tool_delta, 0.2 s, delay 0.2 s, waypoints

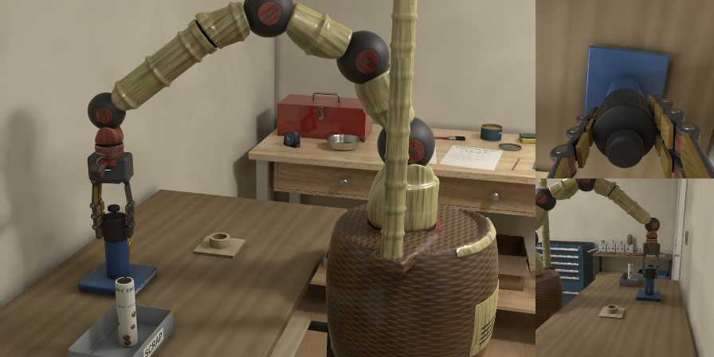R -353 637 1557, 0 100 1, -99 0 11, 54. Camera 1628, 0 31 95, 100 0 0

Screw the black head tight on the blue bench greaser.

R501499499501500572492
